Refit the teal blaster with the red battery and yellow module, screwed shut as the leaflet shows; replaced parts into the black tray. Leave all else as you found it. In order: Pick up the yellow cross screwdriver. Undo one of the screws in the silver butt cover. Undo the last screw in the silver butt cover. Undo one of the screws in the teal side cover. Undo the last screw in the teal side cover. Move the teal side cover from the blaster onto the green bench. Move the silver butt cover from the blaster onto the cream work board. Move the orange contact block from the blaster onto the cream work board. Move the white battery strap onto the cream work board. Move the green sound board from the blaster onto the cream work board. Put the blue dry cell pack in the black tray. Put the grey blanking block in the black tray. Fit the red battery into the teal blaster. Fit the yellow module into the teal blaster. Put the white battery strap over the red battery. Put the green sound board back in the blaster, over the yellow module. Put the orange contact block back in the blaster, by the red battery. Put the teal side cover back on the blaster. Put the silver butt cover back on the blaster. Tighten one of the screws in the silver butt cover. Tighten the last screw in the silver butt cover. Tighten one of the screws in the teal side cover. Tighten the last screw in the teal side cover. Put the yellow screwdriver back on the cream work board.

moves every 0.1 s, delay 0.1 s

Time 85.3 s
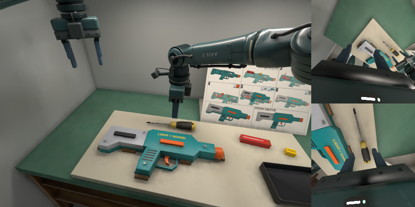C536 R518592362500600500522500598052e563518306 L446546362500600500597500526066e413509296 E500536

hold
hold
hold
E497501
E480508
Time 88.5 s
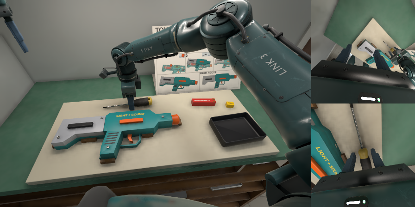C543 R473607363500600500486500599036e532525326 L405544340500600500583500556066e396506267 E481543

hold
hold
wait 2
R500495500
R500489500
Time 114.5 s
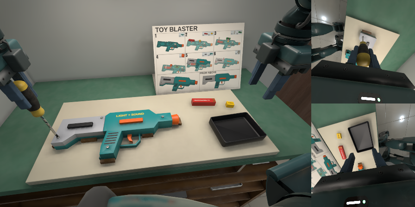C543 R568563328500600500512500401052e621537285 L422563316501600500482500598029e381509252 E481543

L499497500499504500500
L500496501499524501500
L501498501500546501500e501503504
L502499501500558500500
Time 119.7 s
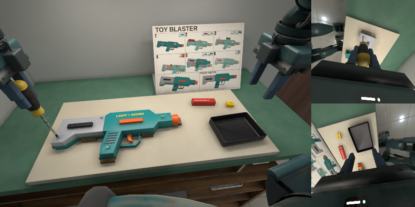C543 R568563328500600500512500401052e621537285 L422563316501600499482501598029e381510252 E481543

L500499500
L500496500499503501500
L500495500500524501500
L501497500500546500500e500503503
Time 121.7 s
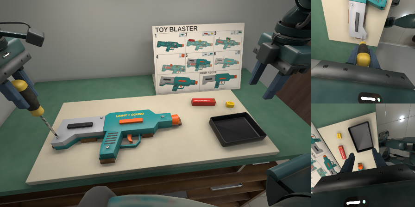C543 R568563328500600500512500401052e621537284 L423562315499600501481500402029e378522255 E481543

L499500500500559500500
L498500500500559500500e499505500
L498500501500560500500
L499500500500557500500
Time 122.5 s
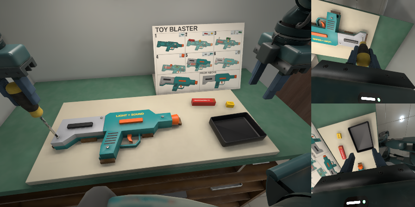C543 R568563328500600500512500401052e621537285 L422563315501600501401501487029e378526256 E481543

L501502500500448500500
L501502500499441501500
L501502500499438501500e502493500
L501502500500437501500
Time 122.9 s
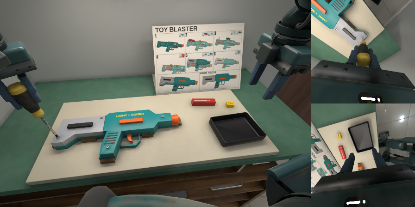C543 R568563328500600500512500401052e621537284 L422563315500600501436501423029e378524255 E481543

L501502500500437501500
L500502501500438500500e502494501
L500502502500437500500
L500502502500437500500e503492501
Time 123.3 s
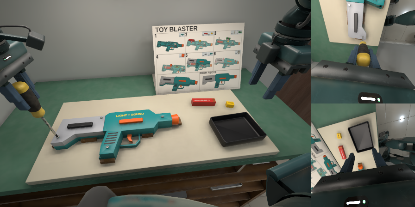C543 R568563328500600500512500401052e621537284 L423563315499600501520501402029e379522255 E481543

L500502502500438501500
L499502502500438501500
L499502502500437500500e503492500
L498502502500437500500
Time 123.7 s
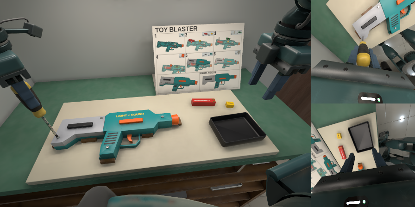C543 R568563328500600500512500401052e621537284 L423563316499600500589501454029e380519255 E481543

L498502501500437501500
L498502501500438501500e502492499
L498502501500438501500
L498502501500438500500
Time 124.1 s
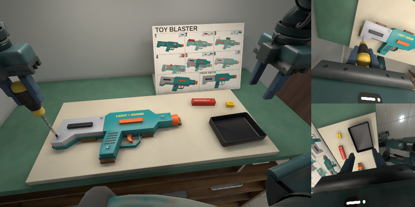C543 R568563328500600500512500401052e621537285 L423563316499600499595501530029e380516255 E481543

L497502500500437500500e502492497
L497502500500437500500
L498502499500438501500
L498502499499442501500e502491497
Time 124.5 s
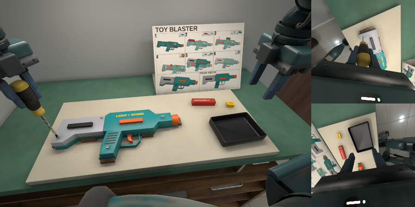C543 R568563328500600500512500401052e621537285 L422563316501600499526501597029e381513253 E481543

L499502499500462500500
L499502500500485501500
hold
L499502500499499500500
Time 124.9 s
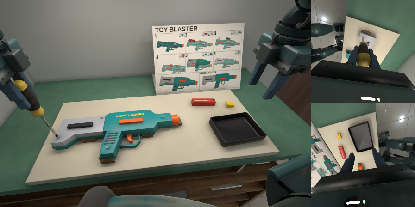C543 R568563328500600500512500401052e621537285 L422563316500600499482501598029e381511253 E481543

hold
hold
L500498500
L500495500500504501500
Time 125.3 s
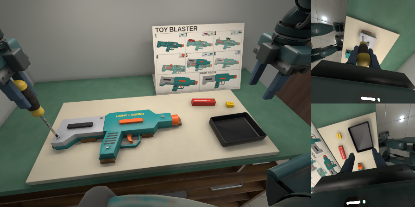C543 R568563328500600500512500401052e621537285 L422563316501600499482501598029e381511253 E481543

L500495500500524501500
L501498500500546500500
L501500501499557500500e499506503
L501500501500560500500
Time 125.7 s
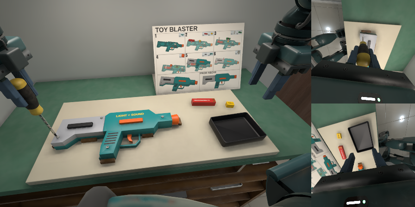C543 R568563328500600500512500401052e621537284 L422562316500600499526501597029e381513254 E481543

L502500500500560500500
L501500499500560500500e499507503
L501500499499560500500
L502499499500560500500
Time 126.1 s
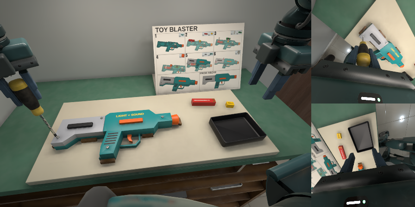C543 R568563328500600500512500401052e621537284 L423562316499600499591501542029e381516255 E481543

L502500499500560500500e499505502
L501500499500560500500
L500500499500560500500
L500500499500560500500e498506500
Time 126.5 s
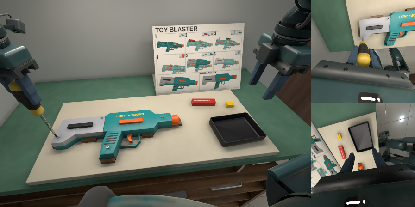C543 R568563328500600500512500401052e621537284 L423562316499600500595501468029e380518255 E481543

L500500498500560500500
L500500498500561500500
L499500499500561500500e498505499
L499500499500559501500
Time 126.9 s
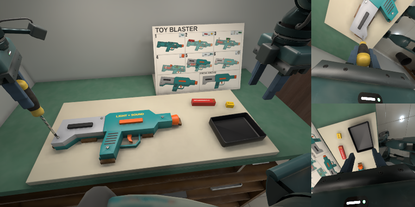C543 R568563328500600500512500401052e621537284 L423562315499600501535501406029e379521255 E481543

L499499499500560501500
L499500499499560500500
L498500500499560500500e499506501
L498500500500560500500
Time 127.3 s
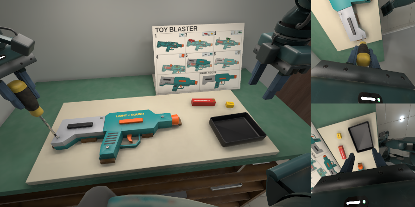C543 R568563328500600500512500401052e621537284 L422562315499600500442500418029e378524256 E481543

L499500500500561500500e499504500
L499501500500556500500
L499502501500536500500
L499505500500511500500
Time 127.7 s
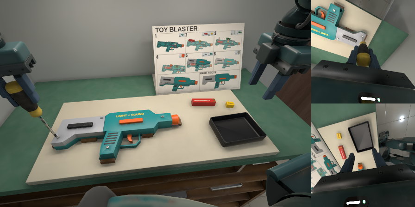C543 R568563328500600500512500401052e621537284 L422562315500600501401500487029e378526256 E481543

L500505500500483500500
L500503499500462500500e500495498
L501502500499449500500
L501502500499443501500
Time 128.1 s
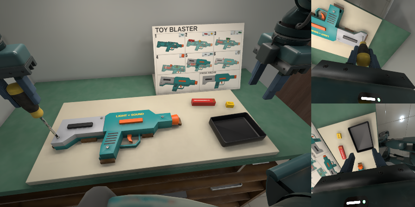C543 R568563328500600500512500401052e621537285 L422563315501600501410501457029e378525255 E481543

L501502500499440501500
L501502500500439501500e501493499
L501502500500439501500
L501502501500439501500
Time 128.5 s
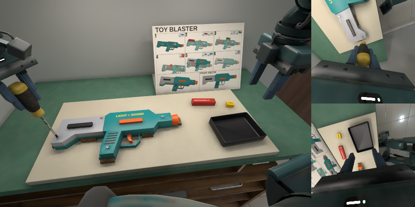C543 R568563328500600500512500401052e621537285 L423563315500600501474501403029e378523255 E481543

L500502501500440500500e502493500
L500502501500439500500
L500502501500440500500
L499502502499439500500e503493501
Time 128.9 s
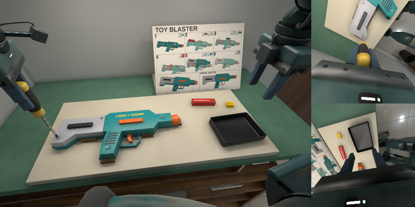C543 R568563328500600500512500401052e621537285 L423563315499600501557501418029e379521255 E481543

L499502502499439500500
L499502501499440501500
L499502501500440501500e503492500
L498502501500440501500
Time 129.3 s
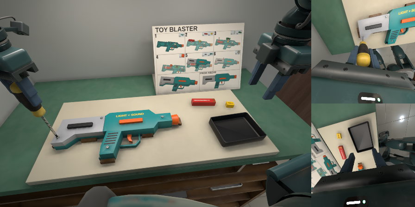C543 R568563328500600500512500401052e621537284 L423563316499600500600501491029e380518255 E481543

L498502501500439501500
L498502500499440500500e502493499
L498502500499440500500
L498502500500441501500
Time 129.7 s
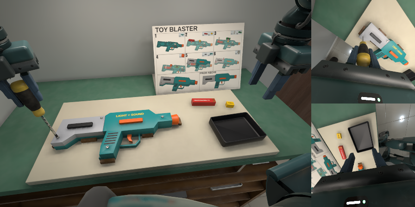C543 R568563328500600500512500401052e621537284 L422563316500600499571501571029e380515254 E481543

L498502499500450501500e501493497
L499502499500461500500
L499502499499474500500
L499502500499484501500
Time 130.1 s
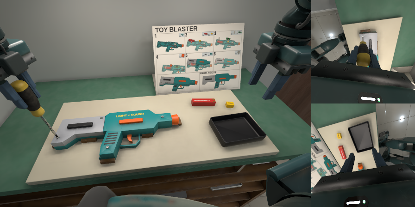C543 R568563328500600500512500401052e621537285 L422563316500600499517501598029e380513253 E481543

L500502500499492501500
hold
hold
L499498499500500500500
